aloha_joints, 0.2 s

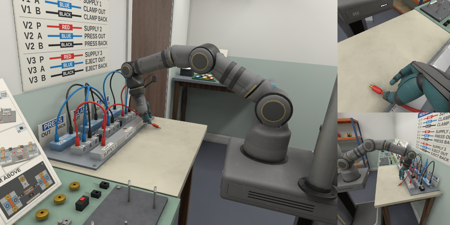R joints 6 55 -10 56 6 89 -112, 505 -124 49, -20 -56 -80, -29 82 -50, 10, tips 13 23 105, 13 56 105, 5 36 62. Torso joints 483. Base. Camera 173 791 402, 25 -92 -31, -96 -29 7
[0.106, 0.966, -0.176, 0.973, 0.111, 1.555, -1.947, 0.12, 0.013, 0.023, 0.105, 0.013, 0.056, 0.105, 0.005, 0.036, 0.062, 0.483, 0.000, 0.000, 0.000]

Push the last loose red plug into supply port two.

[0.119, 0.991, -0.181, 0.949, 0.124, 1.544, -1.912, 0.12, 0.013, 0.023, 0.105, 0.013, 0.056, 0.105, 0.006, 0.036, 0.063, 0.483, 0.000, 0.000, 0.000]
